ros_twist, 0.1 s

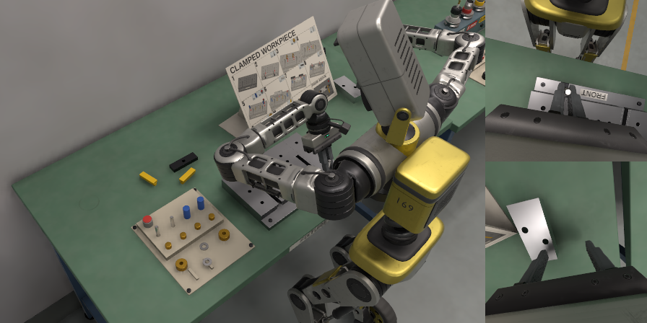R 390 -472 52, 0 0 -100, -17 -98 0, 73. L 215 -11 90, -42 4 -91, 8 100 0, 9. Base. Camera -303 875 1185, 48 -48 -74, -71 -71 1

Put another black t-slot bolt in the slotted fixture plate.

right_twist: {linear: {x: 0.000, y: 0.000, z: 0.000}, angular: {x: 0.00, y: 0.00, z: 0.00}}
right_gripper: {position: 0.073}
left_twist: {linear: {x: -0.006, y: -0.003, z: -0.007}, angular: {x: 0.00, y: 0.00, z: 0.00}}
left_gripper: {position: 0.000}
cmd_vel: {linear: {x: 0.000, y: 0.000}, angular: {z: 0.00}}
